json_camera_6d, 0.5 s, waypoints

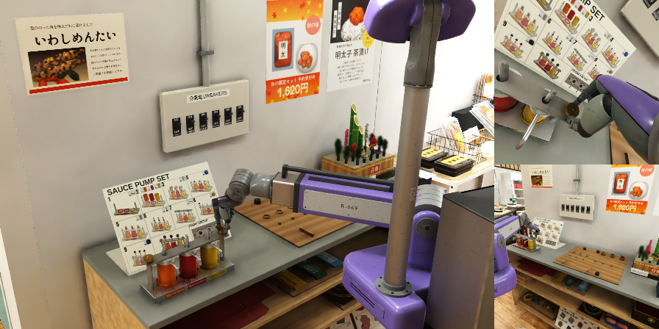R -83 211 1627, 0 94 34, -50 -30 81, 5, tips 12 29 121, 15 66 122, 6 33 79, -8 29 71, -16 30 62. Base. Camera 925, 0 -93 -36
{"arm": {"position": [-0.083, 0.211, 1.627], "rotation": [-0.864, 0.177, -0.472, -0.504, -0.296, 0.811], "gripper": 0.005, "thumb": [0.012, 0.029, 0.121], "index": [0.015, 0.066, 0.122], "middle": [0.006, 0.033, 0.079], "ring": [-0.008, 0.029, 0.071], "little": [-0.016, 0.030, 0.062]}, "base": [0.000, 0.000, 0.000]}

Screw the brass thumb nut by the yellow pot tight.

{"arm": {"position": [-0.083, 0.211, 1.625], "rotation": [-0.901, -0.147, 0.408, 0.433, -0.322, 0.842], "gripper": 0.000, "thumb": [0.019, 0.052, 0.112], "index": [0.019, 0.045, 0.117], "middle": [0.007, 0.032, 0.072], "ring": [-0.008, 0.028, 0.065], "little": [-0.017, 0.031, 0.058]}, "base": [0.000, 0.000, 0.000]}
